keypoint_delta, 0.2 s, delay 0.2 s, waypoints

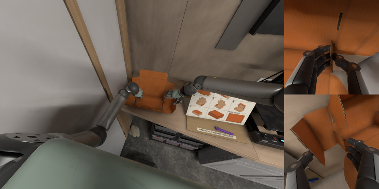R 238 621 473, -23 91 35, -83 -37 42, 90, tips 0 -56 145, 23 51 147, 0 51 147, -23 51 147. L -34 668 559, 11 87 47, -98 1 20, 0, tips 0 8 144, 23 -9 147, 0 -6 147, -23 -4 144. Base. Camera 715, 0 77 64, 100 0 0

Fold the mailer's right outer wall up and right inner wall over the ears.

R501499503496502498480498481t500501500i500501500m500501500r500501500 L501513499493502498502503496t500472482i500516492m500519491r500511495 B500500500
